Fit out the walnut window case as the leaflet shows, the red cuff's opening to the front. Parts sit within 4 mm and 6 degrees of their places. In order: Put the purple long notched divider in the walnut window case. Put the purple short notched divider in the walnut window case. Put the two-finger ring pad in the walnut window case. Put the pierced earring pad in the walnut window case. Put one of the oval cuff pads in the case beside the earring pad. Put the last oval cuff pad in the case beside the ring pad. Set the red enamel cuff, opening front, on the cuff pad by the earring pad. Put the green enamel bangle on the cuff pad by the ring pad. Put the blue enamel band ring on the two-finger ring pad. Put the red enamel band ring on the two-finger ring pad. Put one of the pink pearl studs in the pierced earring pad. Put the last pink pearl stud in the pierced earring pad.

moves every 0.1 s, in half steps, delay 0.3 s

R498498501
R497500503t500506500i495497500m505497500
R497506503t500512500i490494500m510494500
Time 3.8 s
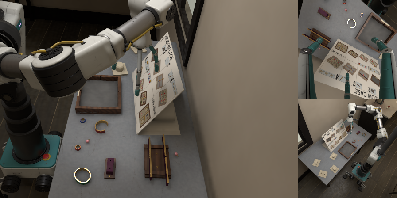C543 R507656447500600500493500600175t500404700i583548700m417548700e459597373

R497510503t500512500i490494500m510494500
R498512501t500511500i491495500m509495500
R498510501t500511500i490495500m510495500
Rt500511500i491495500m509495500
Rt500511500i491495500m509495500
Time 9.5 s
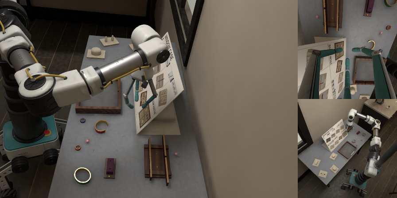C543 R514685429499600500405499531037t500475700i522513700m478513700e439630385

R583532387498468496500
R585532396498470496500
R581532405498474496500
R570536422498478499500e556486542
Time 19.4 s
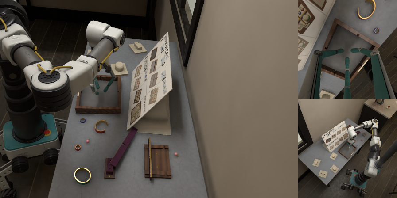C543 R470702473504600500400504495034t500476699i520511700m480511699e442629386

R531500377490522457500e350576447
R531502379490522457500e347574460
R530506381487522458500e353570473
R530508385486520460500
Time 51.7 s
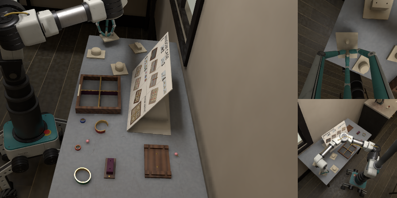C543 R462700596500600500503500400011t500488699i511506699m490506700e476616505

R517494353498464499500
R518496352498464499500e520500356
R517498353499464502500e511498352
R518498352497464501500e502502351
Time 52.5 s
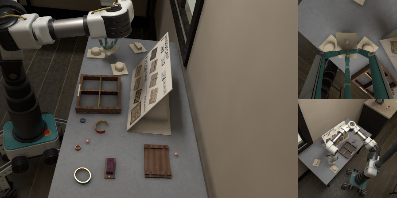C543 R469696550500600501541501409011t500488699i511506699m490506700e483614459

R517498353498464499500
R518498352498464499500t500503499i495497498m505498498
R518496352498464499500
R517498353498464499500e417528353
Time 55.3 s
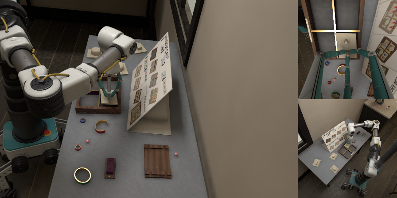C543 R480703467500600502590501456011t500488699i511506699m490506699e441632386

R498518503
R496522502
R497526501
R497526501
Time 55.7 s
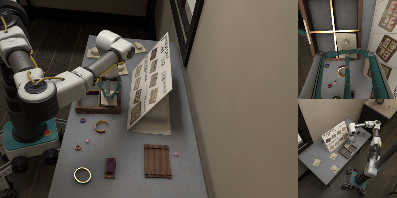C543 R480706466501600505589501454011t500488699i511506699m490505699e438633384

R497524501
hold
hold
Rt500504499i494497498m505498499
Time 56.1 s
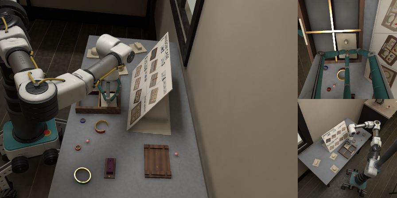C543 R479710466501600505589502454011t500488699i511506699m490505699e438633384

R497498501
Rm506498498
hold
R499498502t500502499i497498499m503499499
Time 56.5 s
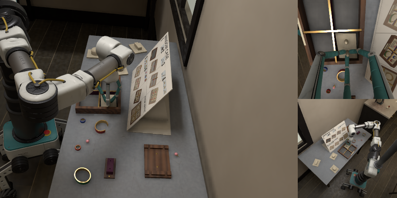C543 R479711466501600505589502454011t500488699i511506699m490505699e438633384

Rt500499500i499500500m499500500
Ri501501500
Rt500498500i501501500m498501500
Rt500498500i502501500
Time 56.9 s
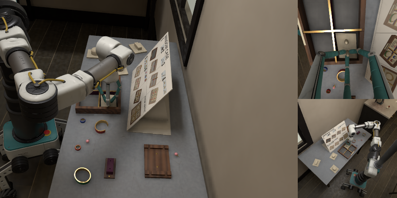C543 R479711466501600505589502454012t500487699i511507699m489505699e438633384

Rt500497500i502501500m497502500
Rt500497500i503501500m497503500
Ri502501500
Rt500498500
hold
R497492501
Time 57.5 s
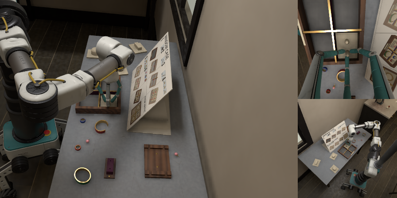C543 R479711466501600505589502454020t500483699i515508699m485508699e439633384

R497482501
R497464505500502500500
R500446512500506500500
R504442534500518500500
R512452565498532499500e559474538
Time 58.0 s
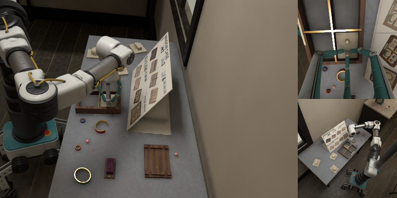C543 R480710466501600505589501454022t500482699i515509699m485509699e438633384

R519470596498546499500e587466564
R524482616497554501500e603460584
R525490629499560502500e603462594
R527492635500564500500
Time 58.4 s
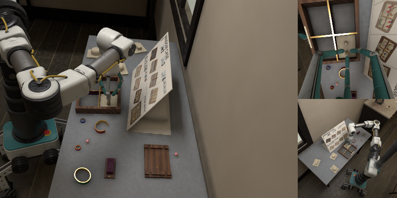C543 R481702472501600505583501444022t500482699i515509699m485509699e447630390

R526494639500568500500
R528498640500570500500
R528498643500570500500
R528498643500570500500
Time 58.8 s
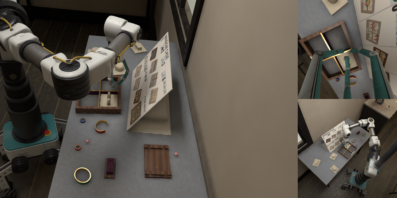C543 R486700492502600503560501420023t500482699i515509699m485509699e464623408

R528496643500570500500e561482638
R528498643500570500500e551484638
R528498643500568500500e541486639
R528498643500568500500
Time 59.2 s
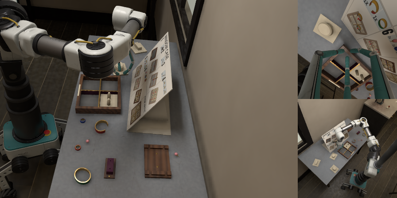C543 R491700518502600501520500402023t500482699i515509699m485509699e477620430

R528498643501568498500
R528498643501570498500
R528498643503570499500
R529496641503568499500
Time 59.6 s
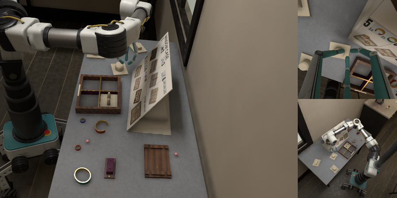C543 R496700538501600499486500401023t500482699i515509699m485509699e483618454

R529496638502566501500
R527498635502564501500
R525500626501562498500
R521502617501558498500
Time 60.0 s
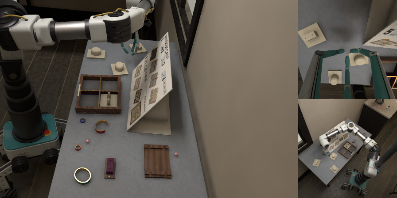C543 R501700561501600499450500413023t500482699i515509699m485509699e484619478

R520504604501552498500
R518508593501546498500
R516512575501536498500
R510520554501526498500
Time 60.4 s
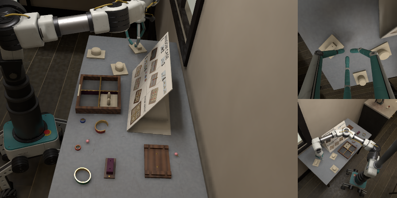C543 R506701584499600499421499438023t500482699i515509699m485509699e479622499

R504526534501516498500
R501528517
R498522506
hold
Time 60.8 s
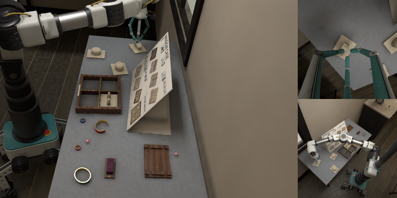C543 R508703594499600499412499452023t500482699i515509699m485509699e474626512

R497504501
hold
hold
hold
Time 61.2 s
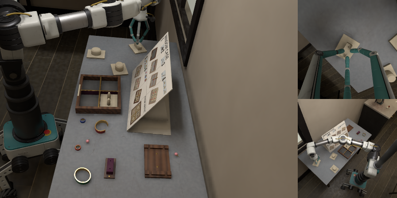C543 R509707595500600500411500454023t500482699i515509699m485509699e474628512

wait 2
R497506501t500494500i505503500m495503500
R497514501t500489500i510506500m490506500
R497524501500502500500
R497530501t500495500
R496530499m498501500
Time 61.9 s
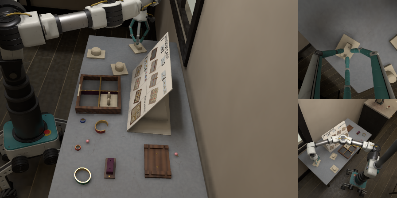C543 R509709595500600500411500454039t500473699i522513699m478513699e474628513

R496526499
hold
R497506501
hold
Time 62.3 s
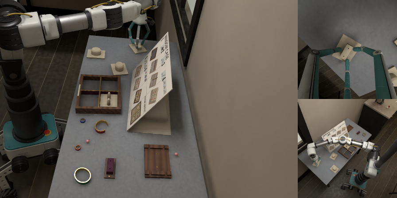C543 R508713595500600500411500455046t500471699i525514699m475515699e474631513

hold
hold
Rt500502500i498499500m502499500
Rt500505500i496498500m504498500
Ri496498500m504498500
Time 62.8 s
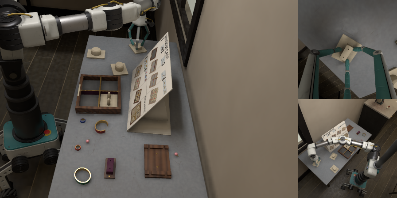C543 R508714595500600500411500455045t500471699i525514699m475514699e474631513

Rt500505500i496498500m504498500
Rt500505500i496498500m504498500
Ri496497500m504498500
Rt500499500i500499500m504497500
Rm504497500
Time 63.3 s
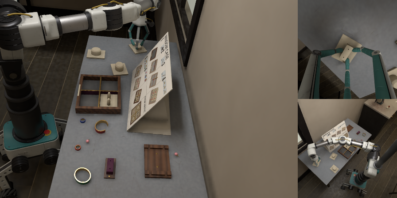C543 R508714595500600500411500455035t500477699i520512700m479512699e474631513

Rm504496500
Rm505496500
Rt500505499i495497499m504497499
Rt500509498i491495497m506496497
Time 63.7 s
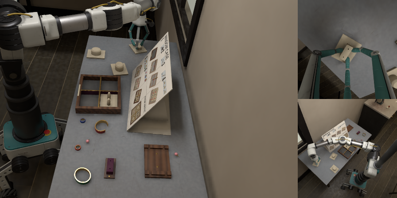C543 R508714595500600500411500455032t500476700i520511700m483510700e474631513

R497496501
R497486501t500508498i495496499m506494498
R497472498i498496499m505493498
R492450490i498495499m504493498
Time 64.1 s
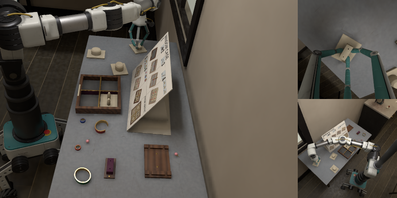C543 R508714595500600500411500455025t500477699i515510698m487510699e474631513

R487430480501502498500
R474424456501504498500
R459428435500508500500e530440414
R447444410499510502500
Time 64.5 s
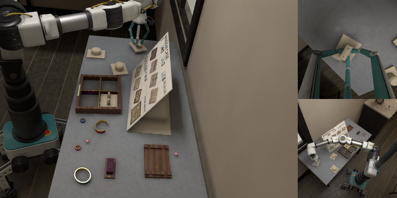C543 R508708594500600500411500455024t500478699i515509698m487509699e475628510

R439460396499512502500i499496499m502493498
R432474384499514502500
R428484376499514502500
R426492372499514502500
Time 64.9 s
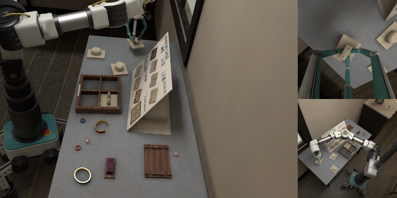C543 R501698582501600500409501460024t500478699i515508698m487508699e480618494

R424496371499514502500
R424498371499514502500
R422498370499516502500
R422498370499516502500
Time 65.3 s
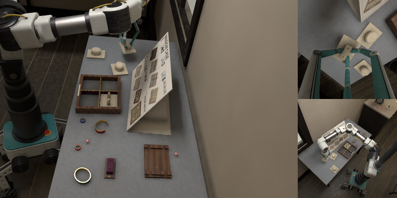C543 R490697561501600501406501467023t500478699i515508698m487508699e483613472

R422498370499516502500i495498499m506497498e481494375
R424498371498514503500e474496375
R424498371498514503500e466496377
R426498375496514502500i498496499m504494499e464504376
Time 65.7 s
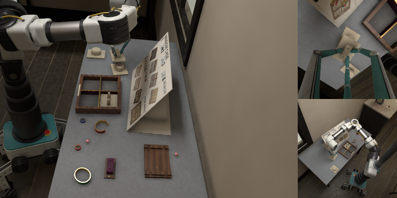C543 R478697540501600501403501475023t500478699i514508698m487508698e482612451

R429500379497514501500e458512382
R433500387497512501500e455518387
R436502396499512502500m502494498e450518391
R443504408499510502500e450524401
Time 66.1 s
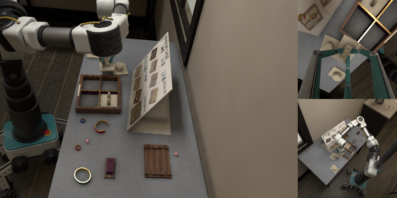C543 R465697517500600501401500484021t500478699i513508698m489509699e476612432

R450508419499510502500e452524413
R462514437
R474522456497506501500
R484526477
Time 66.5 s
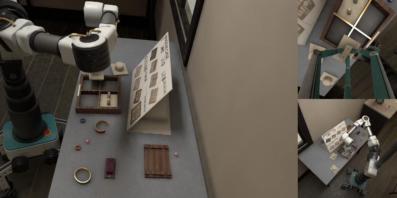C543 R456698501500600501400500490021t500478699i513508698m489508698e468615415

R489526491
R494518498
hold
R497502501i499496500m502494499
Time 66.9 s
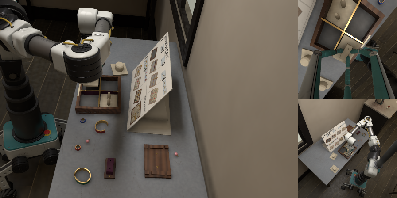C543 R454702497500600500400500492021t500478699i513508698m489508698e465618410

hold
R499498502
hold
hold
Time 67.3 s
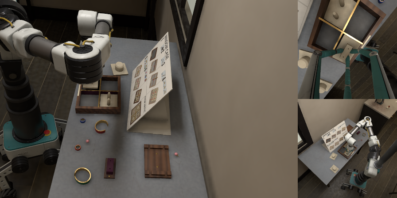C543 R454703497500600500400500492021t500478699i513508699m488508699e466618411

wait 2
R495502504498500499500i500496499m501494499
R494506506496500499500
R494510506
R497512505
R499516502498500499500
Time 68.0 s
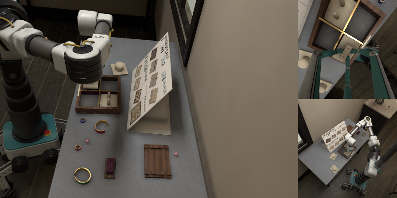C543 R454703497500600499400500492021t500478699i513508699m488508699e466618412

R497518501
R497522501
R496524502
R497524501
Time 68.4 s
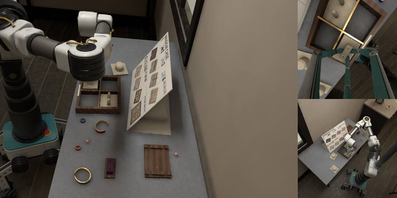C543 R453706497500600498400500492021t500478699i513508698m488508699e468619413

R497522501
R497514501
hold
hold
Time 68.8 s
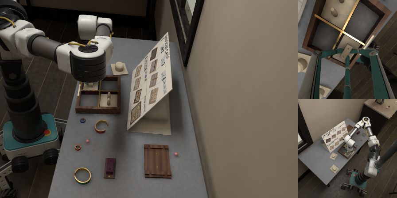C543 R453710497500600498400500492021t500478699i513508698m488508699e468621414

hold
Rt500504499m502496499
Rt500501500i500499500m501499500
Rt500499500i501500500m499500500
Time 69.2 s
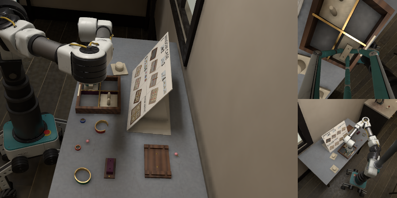C543 R453712497500600498400500492021t500478699i513508698m488508699e469621414

R499498502t500499500i501501500m498501500
Rt500499500i502501500
Rt500498500i503501500m497501500
Rt500495500i507504500m493503500
Rt500489500i512507501m487507501
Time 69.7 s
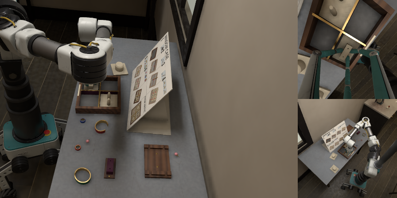C543 R453712497500600498400500492025t500476700i514509698m487509699e469621414

Ri512507501m487507501
Rt500496500
Ri504502500m496502500
hold
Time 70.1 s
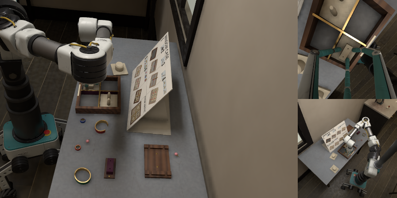C543 R453712497500600498400500492050t500466700i526515699m475515700e469621414

R496496502
R496488502
R498476503
R506456513500494500500
R519442526500488500500e503474509
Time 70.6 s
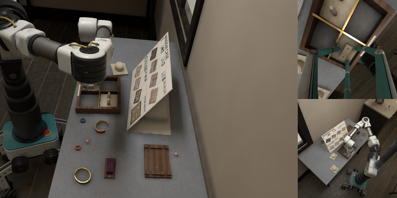C543 R453711497500600498400500492055t500466700i529517699m471517700e469621414

R536442550500476500500e515470531
R552454570500466500500e526470551
R566470586503458499500e532480564
R571480592503454499500e534488572
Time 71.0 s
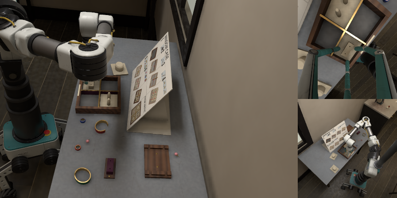C543 R456704501500600498401500486055t500466700i529517699m471517700e469617416

R572488595503452499500e535494578
R572494595503452499500e532498576
R573498593503452499500
R572500590503454499500
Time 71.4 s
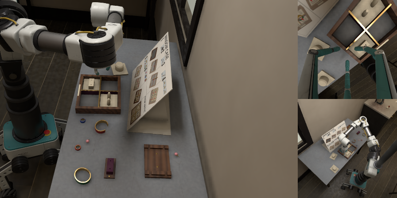C543 R467700515500600498407500463055t500466700i529517699m471517700e475614429

R565500583503458499500
R558502576503462499500
R544508560503470499500
R532514542501478498500
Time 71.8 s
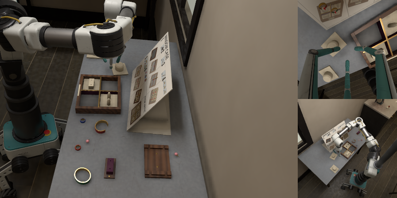C543 R479700529500600499420499440055t500466700i529517699m471517700e480615442

R517518525
R507520512
R499516504
hold
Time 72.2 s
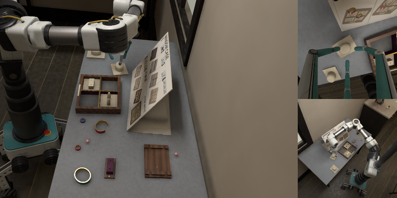C543 R486702538500600500429500429055t500466700i529517699m471517700e482617450

R497502501
R497498501500500500500
hold
hold
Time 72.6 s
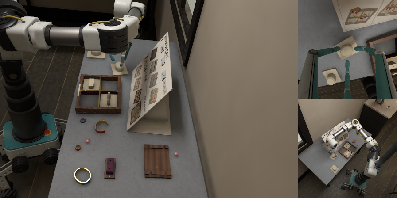C543 R486705538500600500430500429055t500466700i529517699m471517700e483618450

hold
R497508501i501500500m499500500
R499518502
R499530502
R498536503
R496536502
R497530501
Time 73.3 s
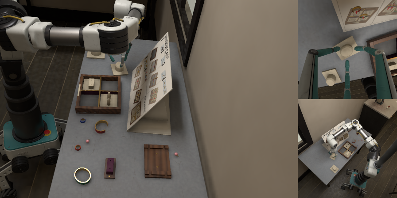C543 R486707538500600500430500429056t500466700i530517699m470517700e483619451

R497520501
hold
hold
hold
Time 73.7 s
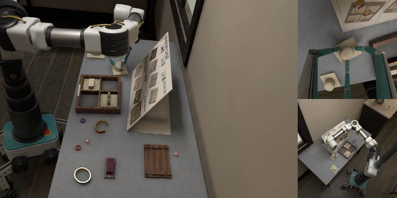C543 R486712538500600500430500429056t500466700i530517699m470517700e483622451

hold
Rt500505500i496498500m505497500
hold
Rt500505500i496498500m505497500
Rt500505500i496498500m501500500
Rt500501500i496498500
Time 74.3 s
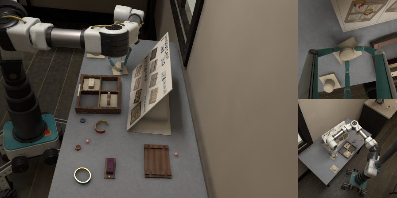C543 R486713538500600500430500429051t500469700i528516699m473516700e483622451

Rt500503499i496497499m506496498
Rt500506498i492495498m511493497
Rt500507498i493495498m510494497
R497492501
R497482501m508495498
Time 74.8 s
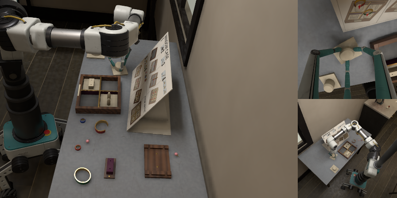C543 R486713538500600500430500429046t500471699i526515700m475515699e483622451

R497462498i492496498e495478492
R495438492
R491424473500504500500
R485418447500508500500
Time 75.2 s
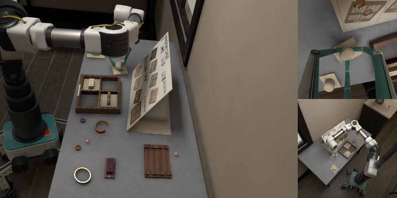C543 R486711538500600500430500429044t500472699i526515700m476514699e483621451

R479432419500512500500
R472450393500514500500
R469470379500516500500
R469486372499516502500
